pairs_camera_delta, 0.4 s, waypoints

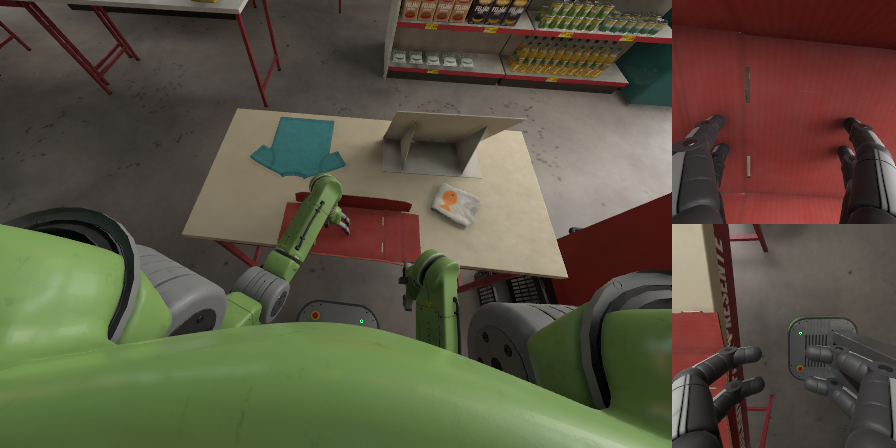R 233 201 698, 10 40 91, -10 91 -39, 42, tips 18 -29 131, 18 29 130, -18 29 131, -18 -29 131. L -28 12 841, 0 42 91, 100 4 -2, 126, tips 19 74 147, 18 -74 146, -18 -74 147, -18 74 147. Base. Camera 781, 0 -42 -91

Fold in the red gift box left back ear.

R: position x=+17 y=+0 z=+36 rotation rx=-2.6 ry=+2.6 rz=-0.9 grip=+1 thumb thumb_x=+0 thumb_y=+0 thumb_z=+0 index index_x=+0 index_y=+0 index_z=+0 middle middle_x=+0 middle_y=+0 middle_z=+0 ring ring_x=+0 ring_y=+0 ring_z=+0 | L: position x=-1 y=+7 z=+8 rotation rx=-0.3 ry=-0.1 rz=+0.1 grip=-9 thumb thumb_x=+0 thumb_y=-1 thumb_z=+1 index index_x=+0 index_y=+2 index_z=+2 middle middle_x=+0 middle_y=+9 middle_z=+3 ring ring_x=+0 ring_y=-6 ring_z=+2 | base forward=+0 left=+0 turn_left=+0.0
